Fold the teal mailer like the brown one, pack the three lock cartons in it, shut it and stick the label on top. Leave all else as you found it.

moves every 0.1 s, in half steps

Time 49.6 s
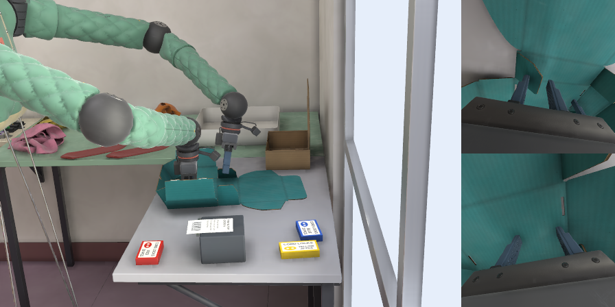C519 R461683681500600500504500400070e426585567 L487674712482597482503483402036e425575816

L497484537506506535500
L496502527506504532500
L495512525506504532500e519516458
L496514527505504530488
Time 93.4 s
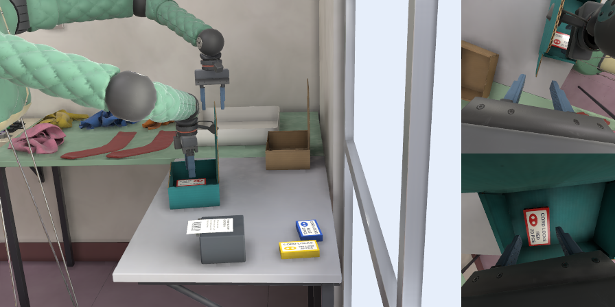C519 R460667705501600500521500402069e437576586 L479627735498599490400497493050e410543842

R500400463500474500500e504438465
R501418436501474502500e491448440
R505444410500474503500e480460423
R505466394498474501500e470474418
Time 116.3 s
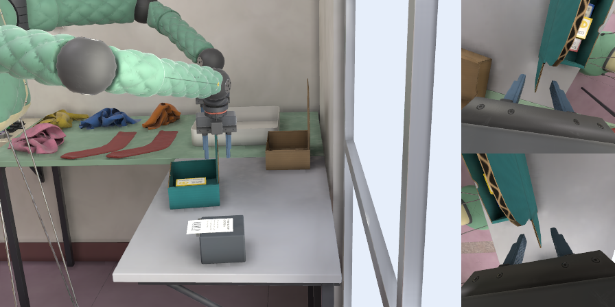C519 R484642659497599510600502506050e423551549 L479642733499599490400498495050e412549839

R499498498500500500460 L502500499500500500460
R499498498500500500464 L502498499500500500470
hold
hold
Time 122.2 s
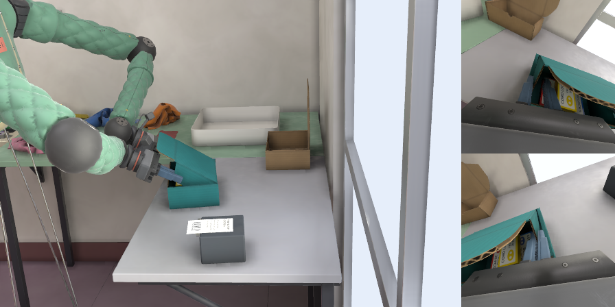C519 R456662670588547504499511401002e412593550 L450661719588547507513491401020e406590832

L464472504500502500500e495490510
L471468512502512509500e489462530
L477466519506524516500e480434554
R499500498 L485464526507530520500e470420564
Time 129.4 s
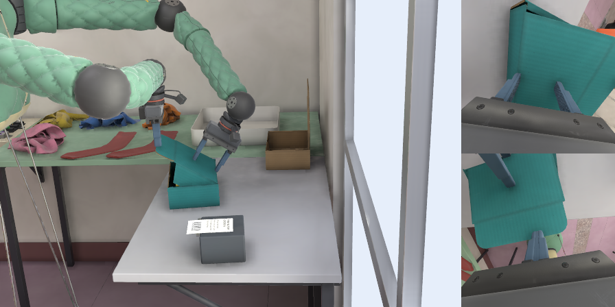C519 R437641684500600500506500400000e428567560 L472661695445583498417445495068e442552789

R466584500
R470584499
R475588498
R480588498
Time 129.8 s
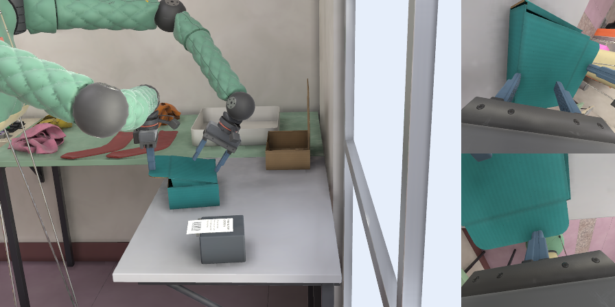C519 R432660683500600500505500400000e425577561 L472661695445583498417445495068e442552789

R489580499e492542512
R494570500e495532512
R496566501
R496568501
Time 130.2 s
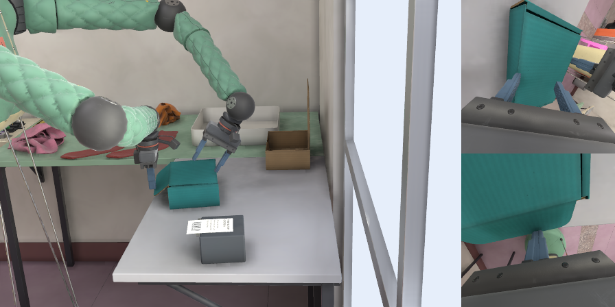C519 R431675684501600500505500400000e424585562 L472661695445583498417445496068e442552789

R503542500
R511508501
R517486501
R520476502
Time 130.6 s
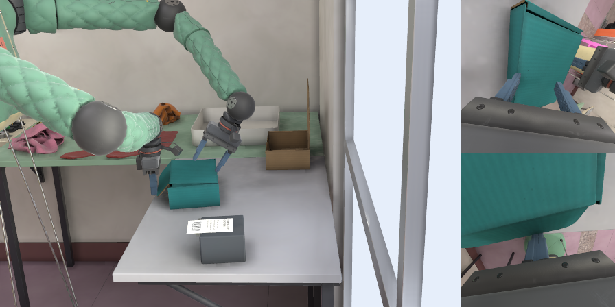C519 R433678684500600500506500400000e423588563 L472661695445584498416445495069e442552789

R523470502 L491510502500500503500
R521468500
R521464500
R523460502e512474505
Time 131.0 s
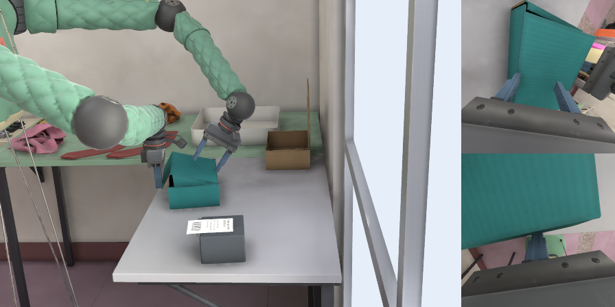C519 R437672684500600500506500400000e424585563 L472661695445584497416445496069e442552790

R523458502
R525460502
R528468502
R527482501 L488512502501500502500
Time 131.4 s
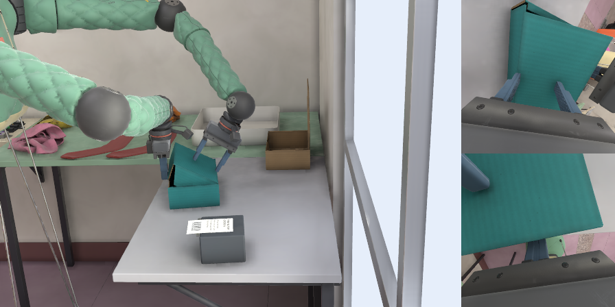C519 R442666684500600500506500400000e426580563 L472661695446584497416446496069e442552790

R518490500 L488514502500500494500
L486516502501500486500
L484520500503500479500
L486522502502500475500e502486499
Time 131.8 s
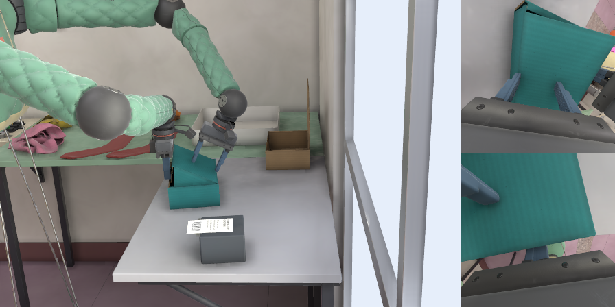C519 R444666684500600500506500400000e426579563 L471662695457590498410457495068e441549792

R501492502 L486522502501500473500e502486499
R497494500 L486522502502500475500
R477492498 L488520502503500482500
R459488498 L488520502501500486500
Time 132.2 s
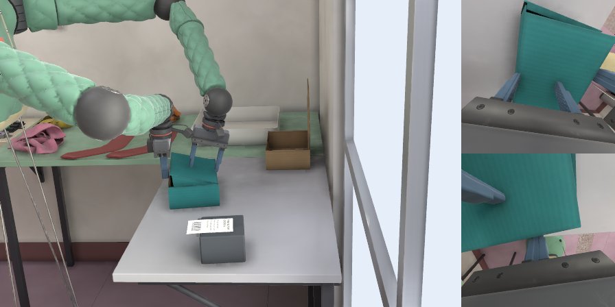C519 R441665684500600500505500400000e426579563 L471664695475597499403475495069e441543794

R466490500 L488520502501500483500
L488524502503502479500
L488526502503502476500
L488526502502500477500e503512495
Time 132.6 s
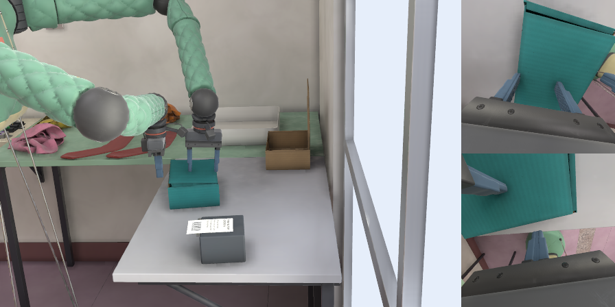C519 R438664684500600500505500400000e425580562 L470666695495600500400495495070e441538794

Re504496505 L490522503500500487500e500524500
Le504528499
hold
R497498500
hold
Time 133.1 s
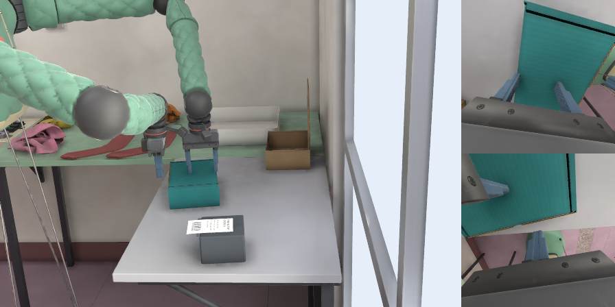C519 R438664684500600500505500400000e426579562 L470666695500600500400500494070e440538795

hold
R498498501
hold
R497498503
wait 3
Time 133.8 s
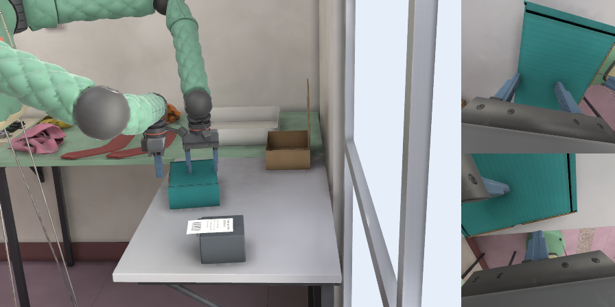C519 R438664684500600500505500400000e426579562 L470666695500600500400500494071e440538795

R500476500492488494525 L491492502501500504500
R499452496484476484500 L491466502
R499440480482472481500 L498436501
R501446457482474481500 L501420502500500500460e495462507
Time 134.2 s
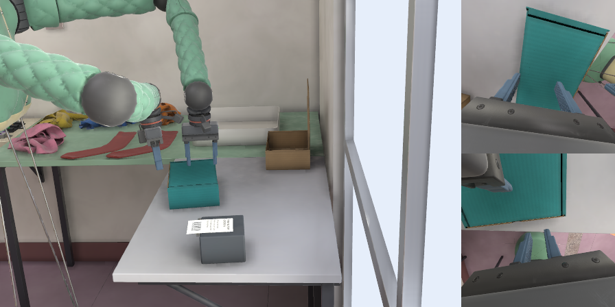C519 R438657682510599492519491402025e429572564 L470660695498600500400498494070e439535797

R502460438483474483500e498446473 L507420499502500499460
R504474424483472483500e489452462 L516430497502500499460
R507484418482472481500e483460455 L519444497500498500460
R507492421482474481500e481468459 L516462497500498500500
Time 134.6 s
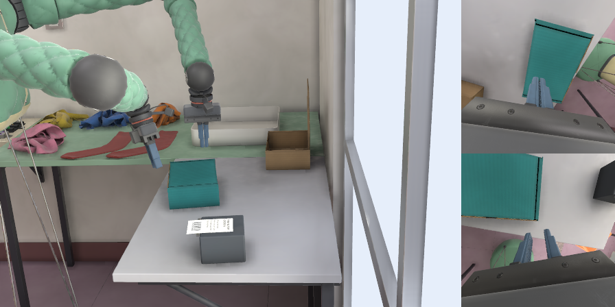C519 R440650665527595483537473411025e427561556 L473644695499600500400499494000e438526798

R508492423482472481500e477464451 L510476499
R508492423482472481500e473468449
R507492421482472481500e469470448
R505490422482474481500e469468450
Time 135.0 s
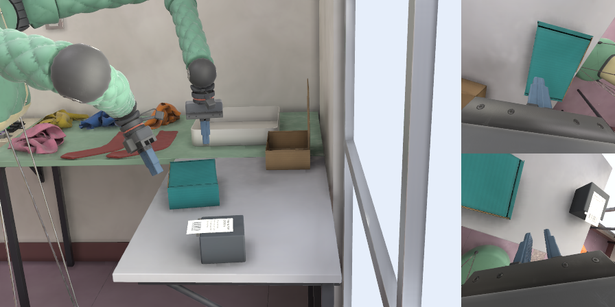C519 R442649648544587478550456425025e421554546 L474643695499600500400499493000e438524799

R505490420482474481500e462472446
R505492422483472480500e458472444
R506494424483472483500e448484439
R506492424483474483500e428514427
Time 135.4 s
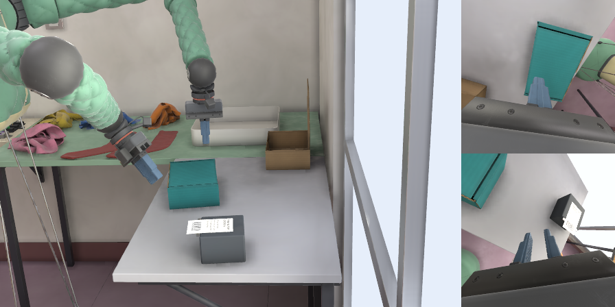C519 R444647631560577479557441443025e411548533 L474642695499600501400499494000e438524799

R505492420482474481500e407532411
R504494424483472480500e398538416
R508490423483472480500e393524420
R507492421482472481500e388520427
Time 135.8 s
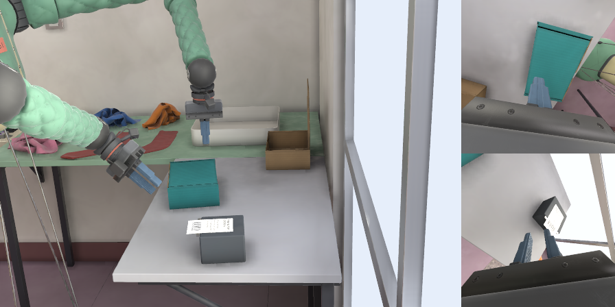C519 R445646614573566483557427463025e389554514 L474642695499600501400500494000e438524799

R508494423482472481500e389512434
R508498425483472480500e390512444
R512504430483472480500e396510451
R512514443483474480500
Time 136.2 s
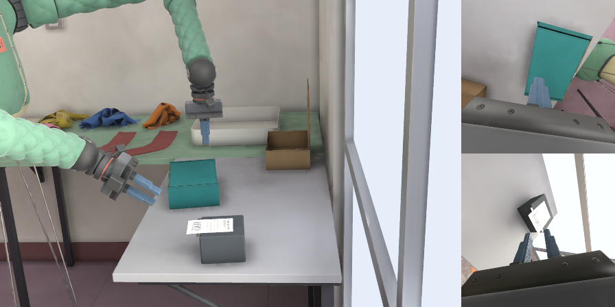C519 R448647598584553492552416485025e364556501 L474642695500600501400500493000e438524799

R511526467483472480500
R512530490483474483500e485522497
R507520502490484488500e498520501
R500506503496494495500
